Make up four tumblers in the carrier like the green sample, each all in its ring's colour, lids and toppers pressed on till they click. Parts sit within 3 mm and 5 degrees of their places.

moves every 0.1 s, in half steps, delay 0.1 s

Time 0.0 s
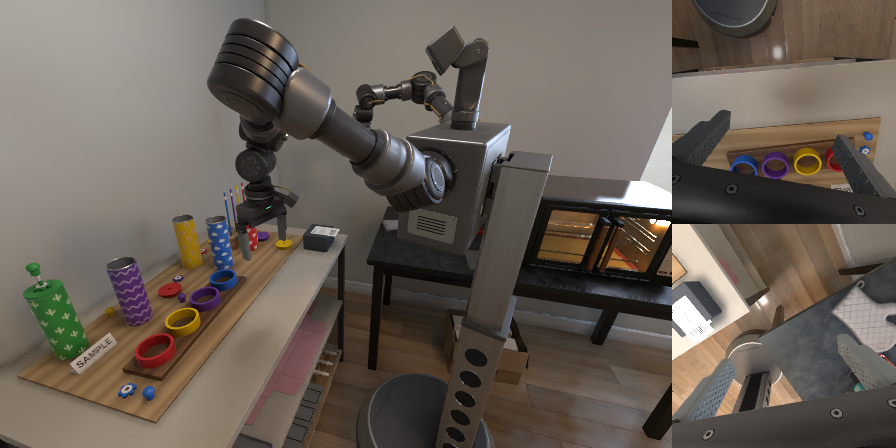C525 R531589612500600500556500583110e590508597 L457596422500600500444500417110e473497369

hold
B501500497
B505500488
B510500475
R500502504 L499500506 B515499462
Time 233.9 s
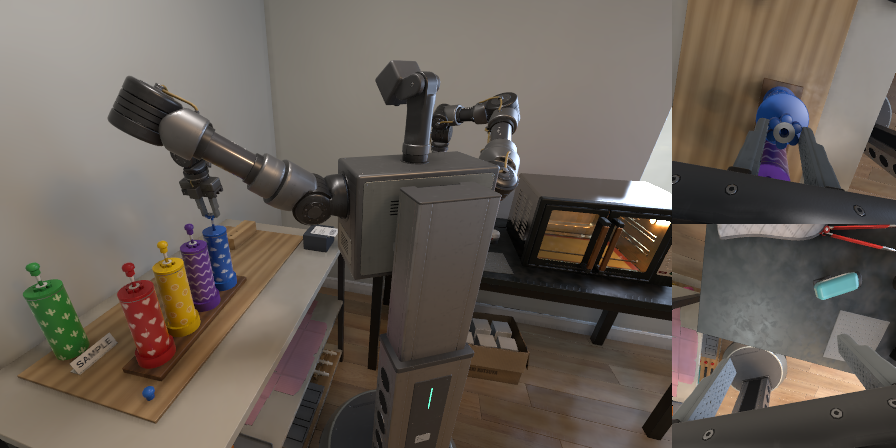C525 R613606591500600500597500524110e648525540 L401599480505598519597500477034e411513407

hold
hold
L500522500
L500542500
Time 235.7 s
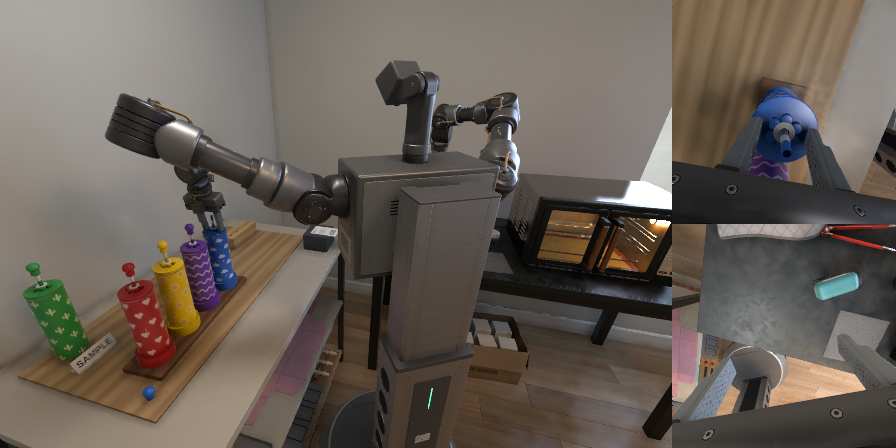C525 R614606590500600500597500524110e648525540 L401611480505598519597500477047e406520409

R500496500 L500496500
R500482500e500484500 L500482500e503482498
R500464500e500466500 L500464500e503466498
R500450500e499454498 L502450499e502454496
R502448499e499452498 L501448497e503452498
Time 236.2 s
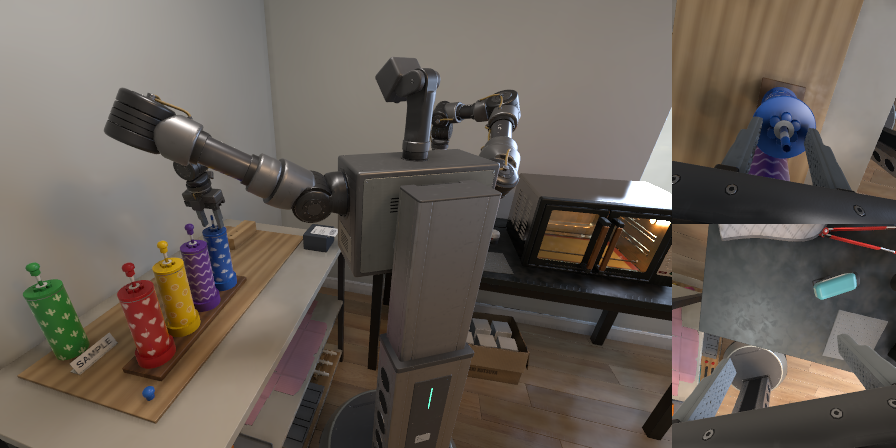C525 R613603591500600500597500524110e648522540 L401607480505598520597500477047e407517408

R502454499e500456500 L501454497e502454499
R500458500e500458500 L500458500e500456500
R500464500e501460502 L501462502e497460499
R500474500e502466503 L500472500e496468500
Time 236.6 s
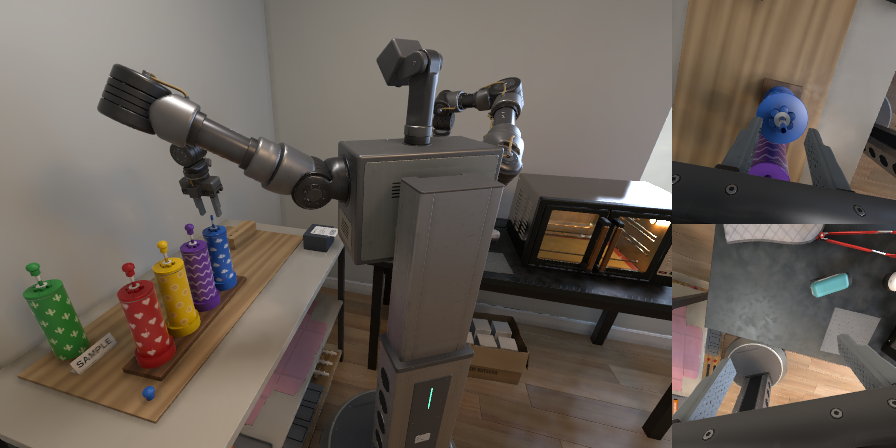C525 R614592590500600500597500524110e648512540 L401597480505598520597500477047e407507408

Le496484500
L500500500
hold
hold
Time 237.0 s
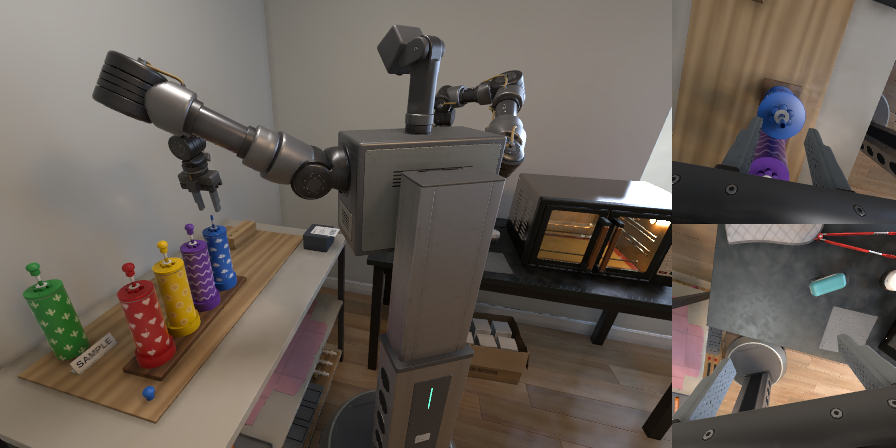C525 R614590590500600500597500524110e648508540 L401594480505598519597500477047e406503408

hold
L489494479500494500495
L476488456499488498500
L465482430496480498500
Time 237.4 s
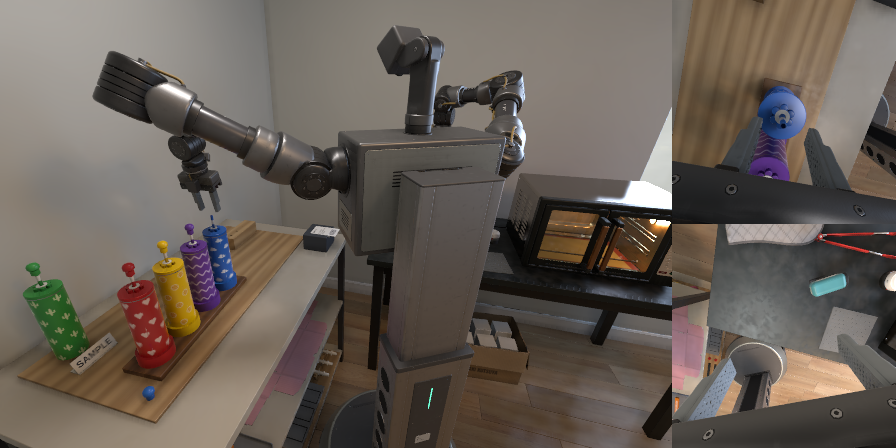C525 R614589591500600500597500524110e648508540 L400594479504598519598500478047e407503407

L455480412494476499500
L449480402494472499500
L451484398494470499500
L459490396494470499500
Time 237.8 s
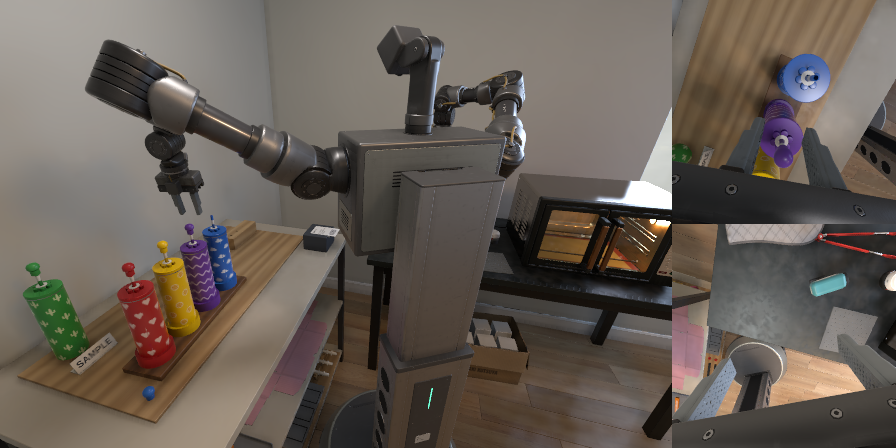C525 R614589590500600500597500524110e648508540 L391590462503598517600498495042e414500396

L467496390492468498500
L480500387492468498500
L487500387492468498500
L489500386493468500500
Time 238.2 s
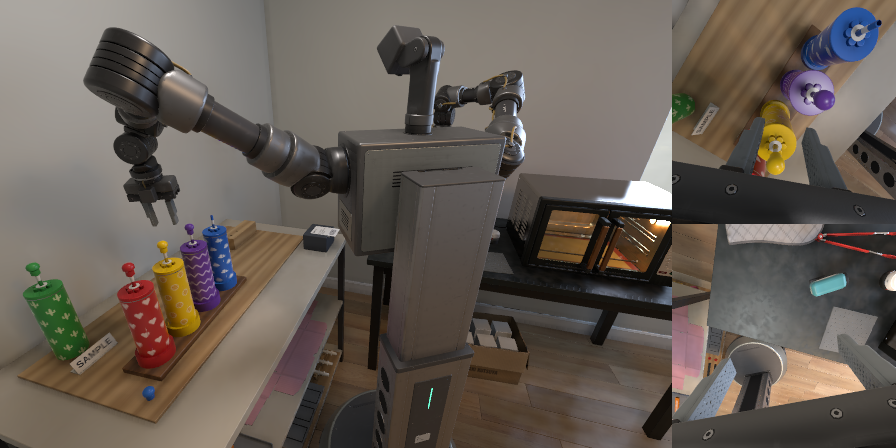C525 R614589590500600500597500524110e648508540 L385589440501599513598497517042e422497385

L491500387494468499500
L493500386493468497500
L494500387492470498500
L503502386492470498500
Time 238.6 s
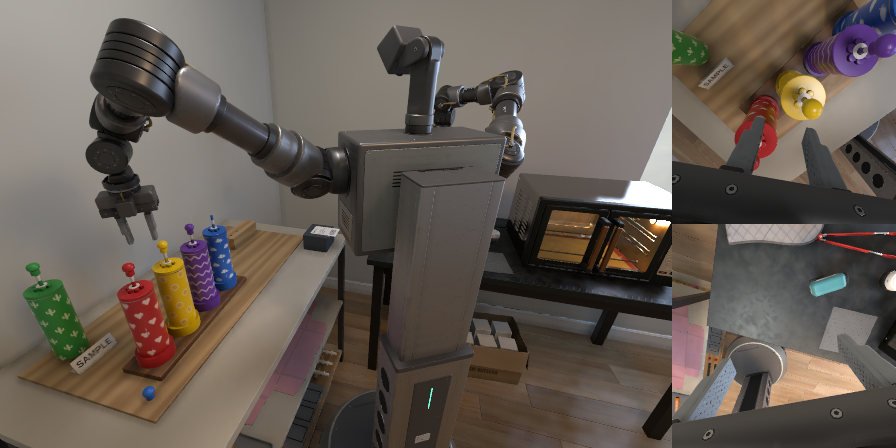C525 R614589590500600500597500524110e648508540 L383589417500600510592497539042e431496376

L514504391492470498500
L522522408494474499500
L521546425496480500500
L518576446497486499500
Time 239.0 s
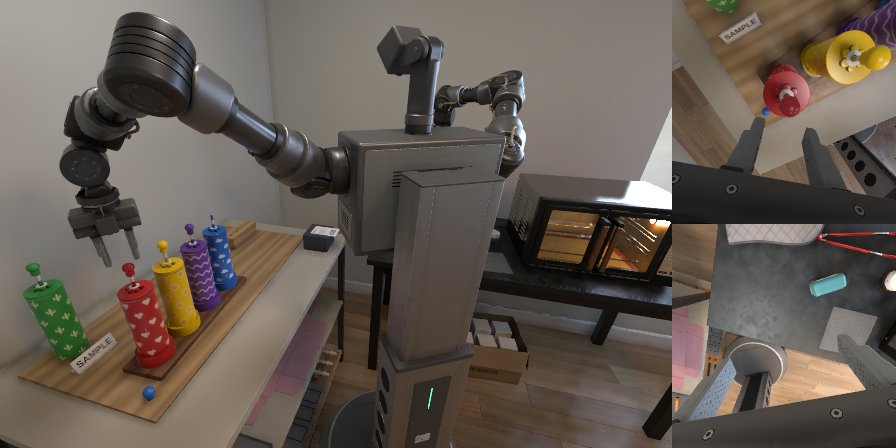C525 R614589590500600500597500524110e648508540 L385591395499600505582498557042e439496369

L511596465497490499500
L507608474497492499500
L507610474497492499500
L509608473497492499500e476572477
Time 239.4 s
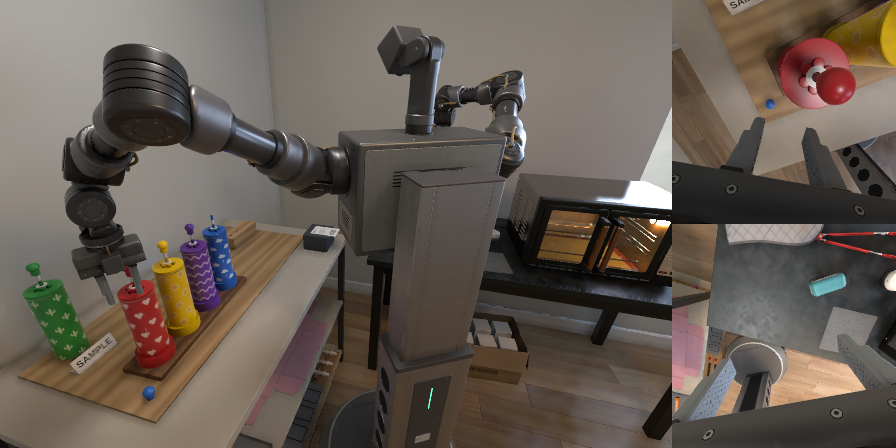C525 R614589590500600500597500524110e648508540 L388609386499600503577498564042e437507363

L510606472497492499500e479574478
L510608472497492499500
L509606470498492501500
L508606471498494501500
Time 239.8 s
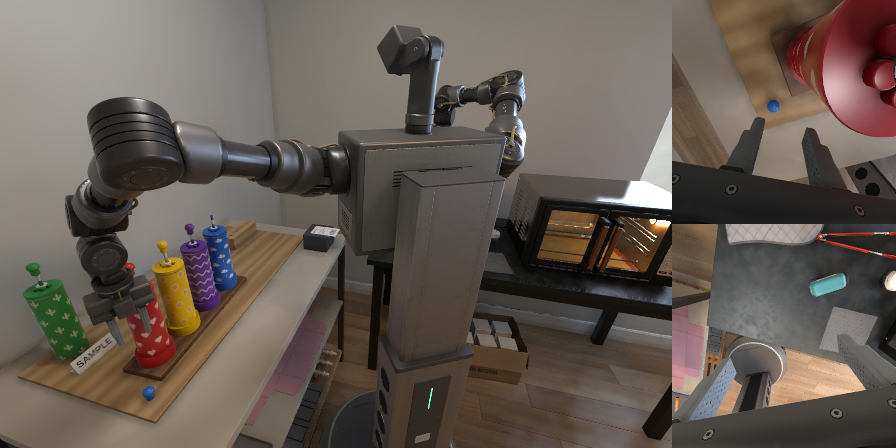C525 R614589590500600500597500524110e648508540 L390632380500600502573499569042e432522359

L507600474498494501500e484572494
L509580480497494499500e488560496
L506554487e493542497
L503524493500498500500e497520499
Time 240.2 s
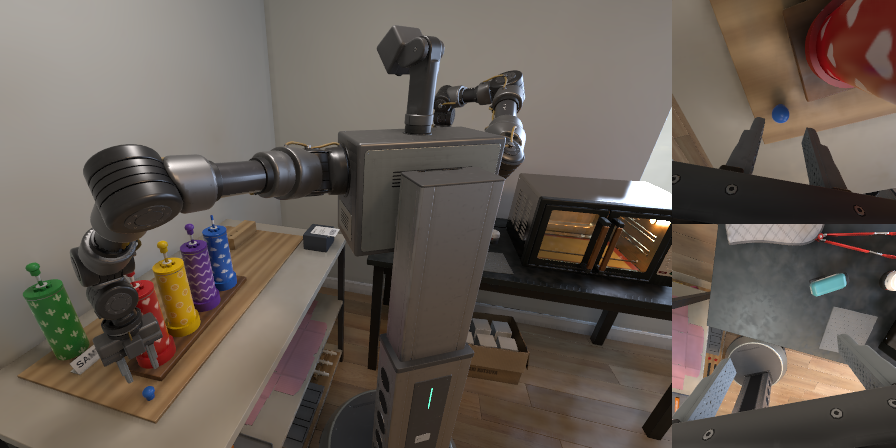C525 R613589590500600500597500524110e648508540 L391652375500600501569499572042e429536357

L502508496e502510496
L502500499e500500500
hold
hold
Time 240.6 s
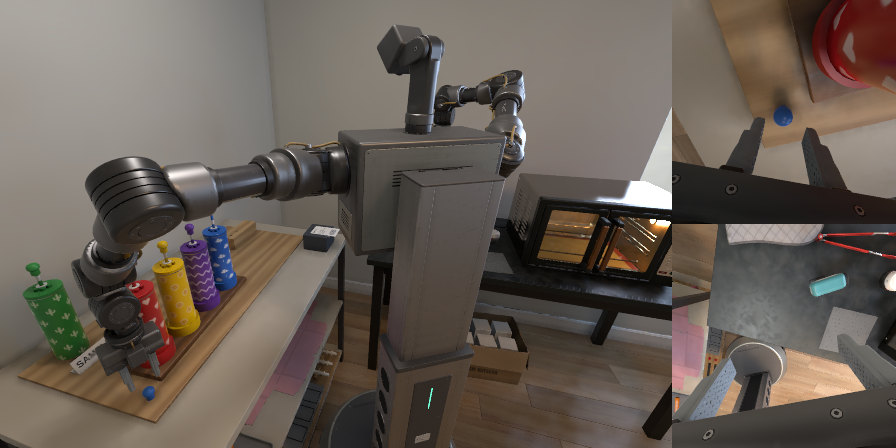C525 R614589591500600500597500524110e648508540 L392656374500600501569499573042e429539357

hold
L500518500
L500538500498500501500
L498546501
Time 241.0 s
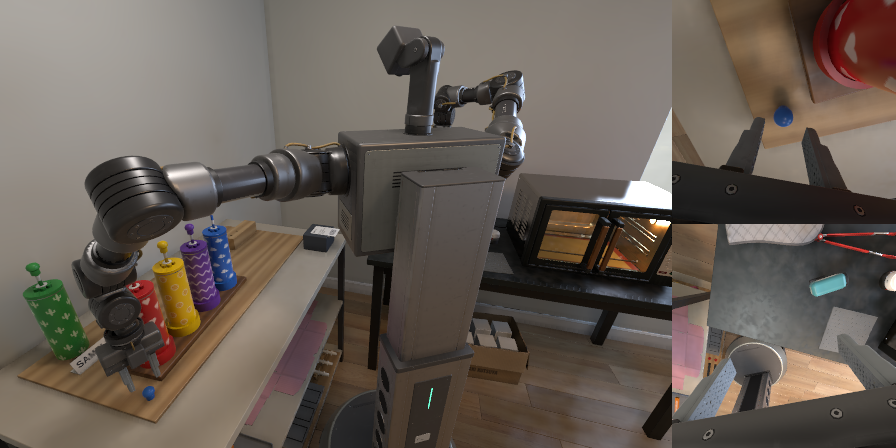C525 R614589590500600500597500524110e648508540 L392657374500600501569499573042e428540357

L498544501
L499532498e497528499
L500518500
L502508499
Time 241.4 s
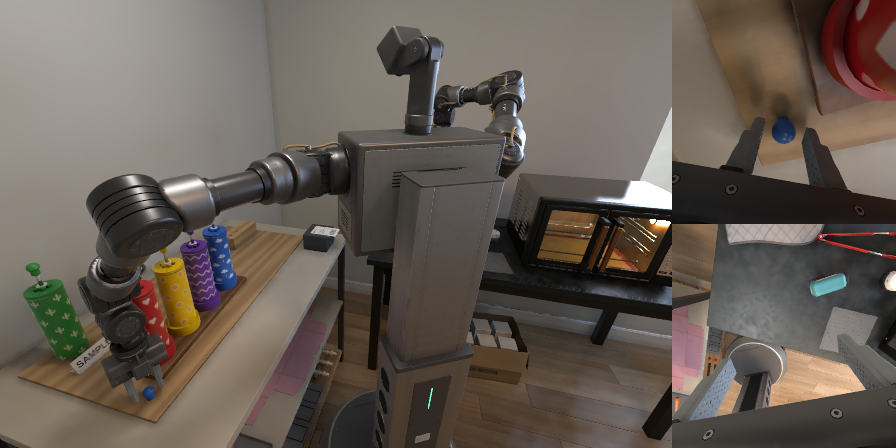C525 R613589590500600500597500524110e648508540 L391666374500600500569500573042e426547358

hold
hold
L500500500500500500474
hold
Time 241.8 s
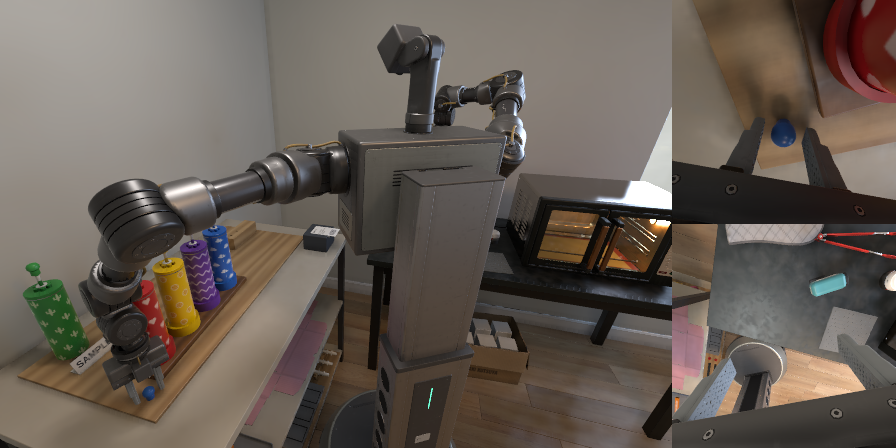C525 R614589590500600500597500524110e648508540 L391667374500600500569500573042e426548358

hold
L500498500
hold
hold
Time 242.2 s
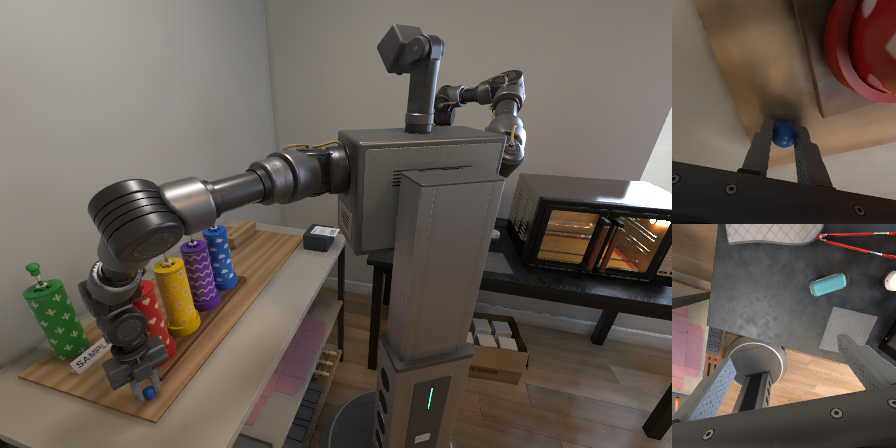C525 R614589590500600500597500524110e648508540 L391667374500600500569500573024e426548358

hold
hold
L500476500
L499450503
L498420508
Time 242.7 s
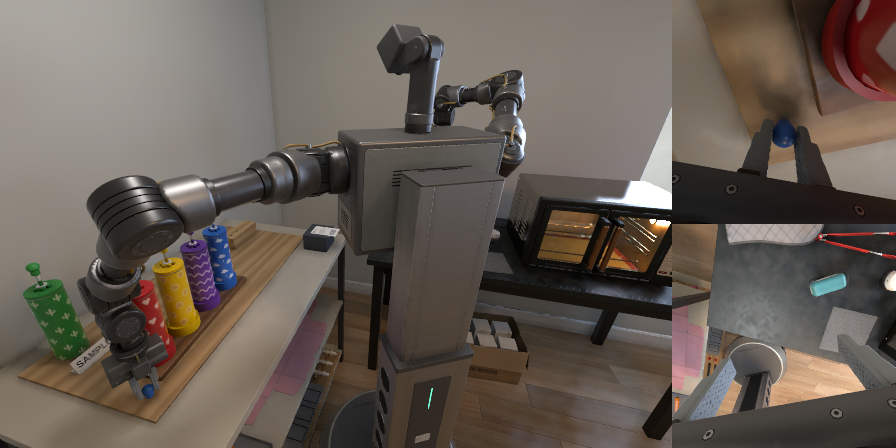C525 R613589590500600500597500524110e648508540 L391663374500600500569500573024e427546358

L498400516e516426499
L495388522e520420501
L495386525e520422506
L492386524e520424509
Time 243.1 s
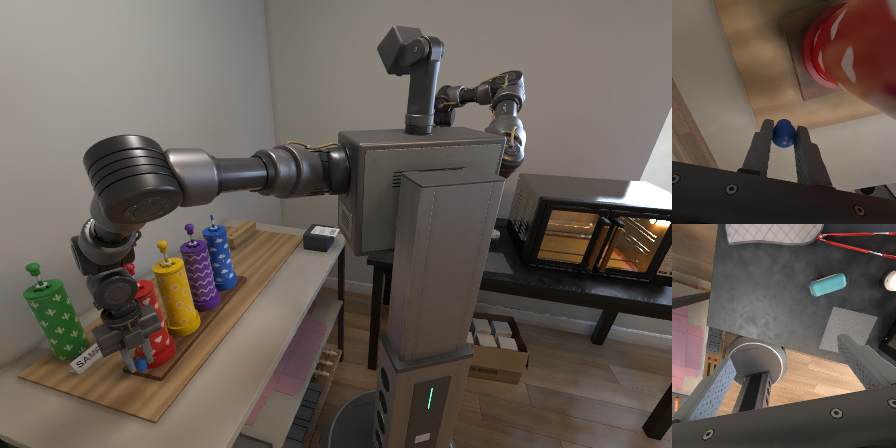C525 R614589590500600500597500524110e648508540 L390643377499600500569500573024e430532358

L492386524e520424513
L493388526e521426515
L495386525e524428518
L495388525
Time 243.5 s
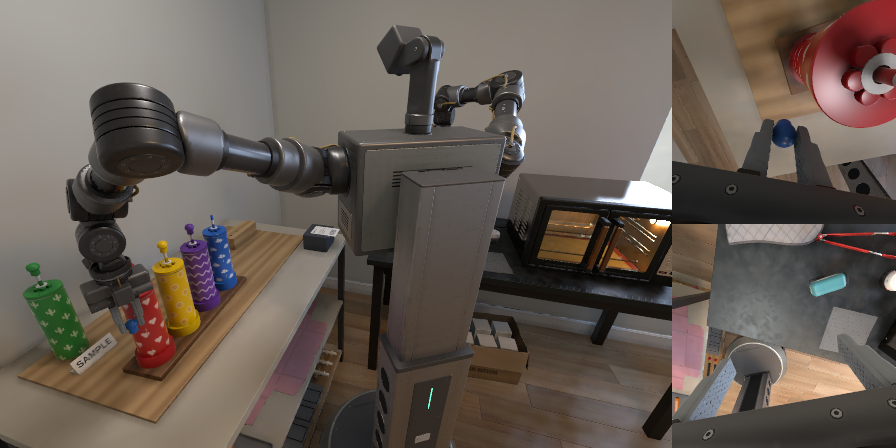C525 R613589590500600500597500524110e648508540 L389620382499600500569501573024e434516360

L493388526
L493388526
L490392528
L486412545
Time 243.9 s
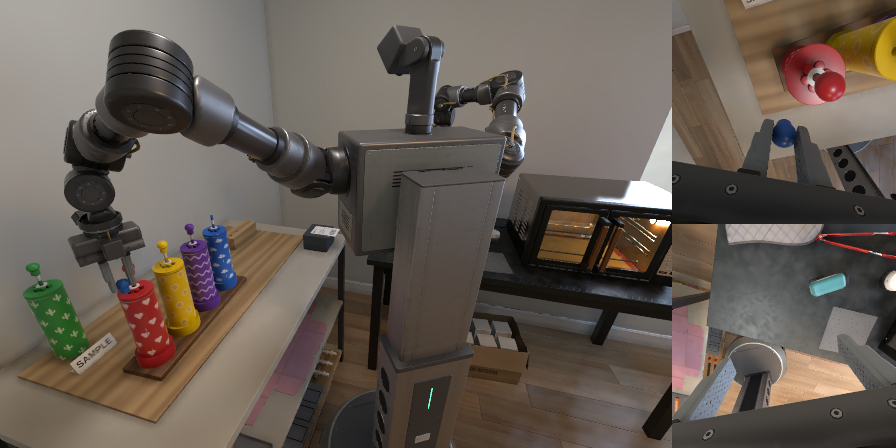C525 R614589590500600500597500524110e648508540 L388597388500600500569501573024e439501365

L482438564
L477466591
L480490606
L489500612e449506542
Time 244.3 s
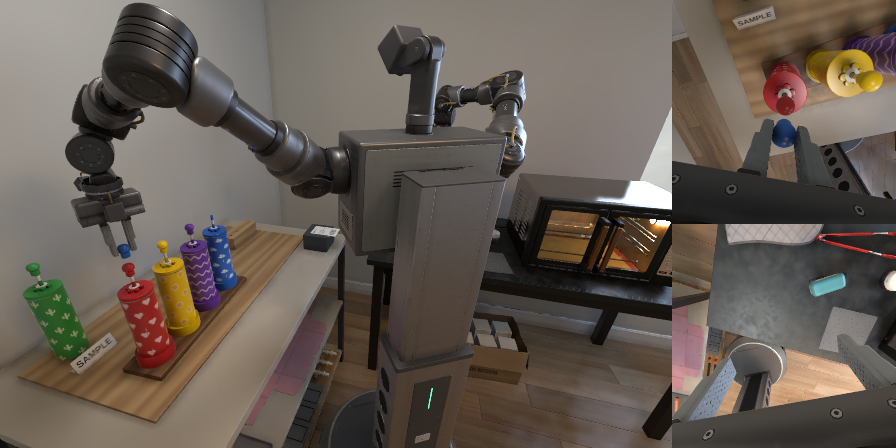C525 R614589590500600500597500524110e648508540 L384585402500600500569500573024e437493374

L501502616e450508541
L510500615e454506546
L513500613e453504552
L511500614e452506559
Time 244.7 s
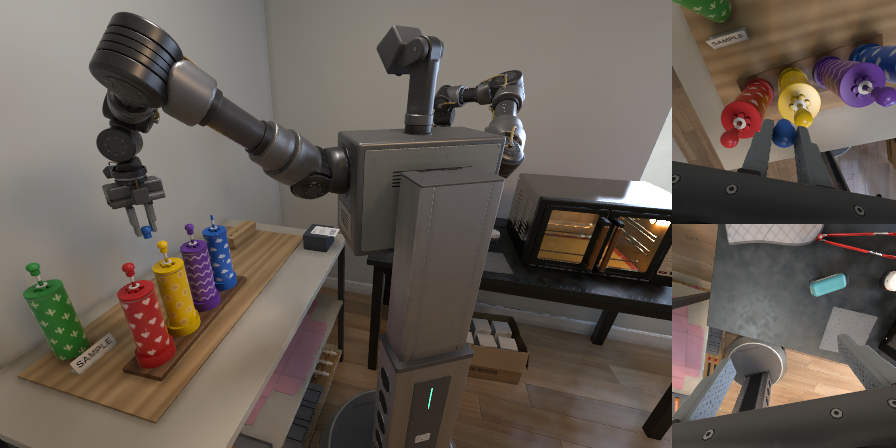C525 R613589590500600500597500524110e648508540 L384586426500600499569501573024e427494383

L512500616
L519502614
L526502611
L539506606
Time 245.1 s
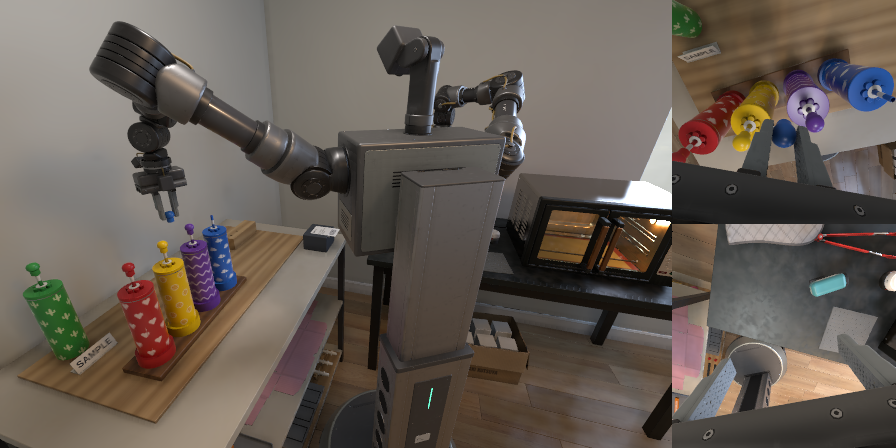C525 R613589591500600500597500524110e648508540 L387586449500600499569501573024e418494396

L550508603
L554514599
L551520594
L539518575
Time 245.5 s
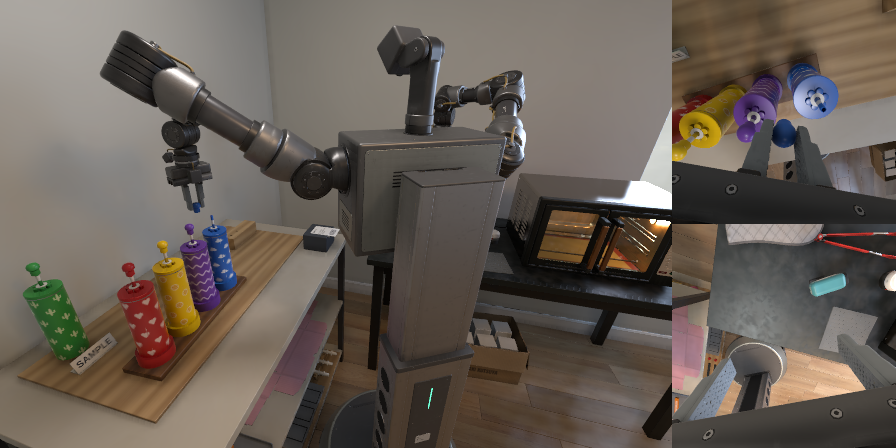C525 R614589590500600500597500524110e648508540 L397588470499600499569501573024e410496412

L529512553
L515504526
hold
R501498497 L501500497
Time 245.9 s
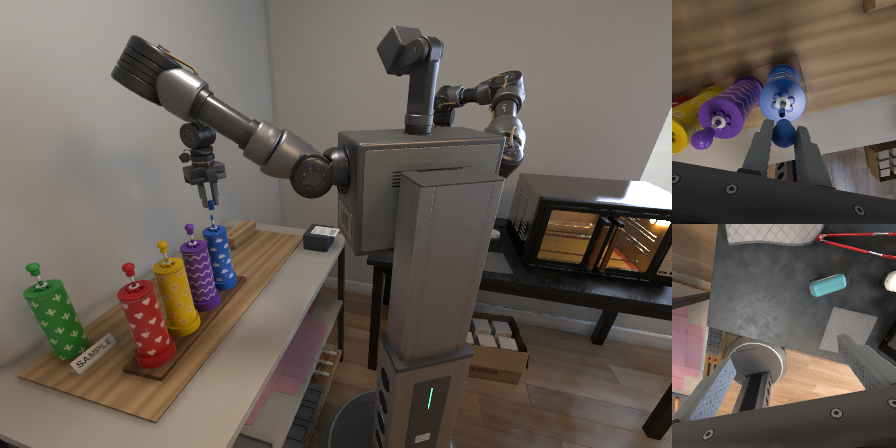C525 R613589591500600500597500524110e648508540 L402590480500600500569500573024e408496423

hold
hold
hold
hold
